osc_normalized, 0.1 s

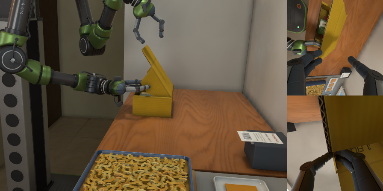R 475 -123 127, 98 19 6, -19 98 2, 0, tips 0 -11 144, 12 4 144, -12 4 146. L 484 -57 322, 32 -5 -95, 93 22 30, 64, tips 0 41 145, 12 -40 147, -12 -40 146. Base. Camera 581 -1332 419, -9 96 -26, 99 10 3

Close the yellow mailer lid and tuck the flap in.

[0.000, 0.000, 0.000, 0.000, 0.000, 0.000, 1.00, 0.000, 0.000, 0.000, 0.000, 0.000, 0.000, 0.000, 0.000, 0.000, 0.020, -0.038, -0.052, 0.043, 0.004, -0.077, -0.03, 0.000, 0.000, 0.000, 0.000, 0.000, 0.000, 0.000, 0.000, 0.000, 0.000, 0.000, 0.000]
